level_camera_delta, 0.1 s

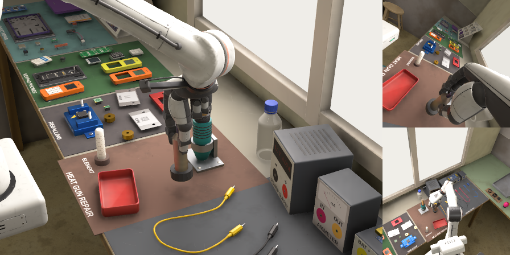R -28 710 1117, 0 100 0, -24 0 97, 19, tips 21 43 176, 35 85 179, 9 83 177, -14 61 79, -31 60 72. Camera 844, 0 52 85, 100 1 0

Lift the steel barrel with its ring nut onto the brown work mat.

R500528500500500499485t505525492i496481493m499493497r500500500l501500500
